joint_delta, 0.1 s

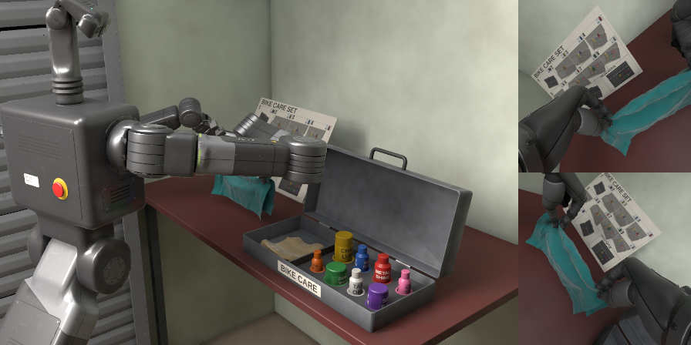R joints 80 48 -85 109 45 -64 60, 534 -160 144, 10 2 -99, 98 18 11, 0, tips 15 38 125, 25 50 126, 7 50 126, -10 43 56, -22 42 51. L joints 65 18 -60 85 36 -72 37, 598 20 143, 9 -3 -99, -94 33 -10, 0, tips 15 -38 125, 24 -48 125, 7 -49 126, -10 -43 56, -22 -42 51. Torso joints 303. Base. Camera -780 -1042 736, 77 53 -34, 56 -83 -2

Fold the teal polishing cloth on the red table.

R531482494426563513442500t505538480i493481491m497482489r500500500l501500500 L543464508387580536379500t505462480i494518491m497517489r499501500l501501501 B500500500
